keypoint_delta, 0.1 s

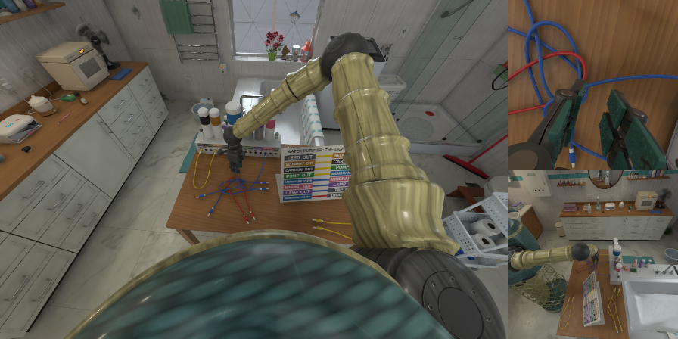R -98 759 608, -2 100 2, 26 -2 97, 29. Base. Head -18 52. Camera 1661, 0 79 62, 100 0 0

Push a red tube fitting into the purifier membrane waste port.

R506501471513500495484501498 B500500500
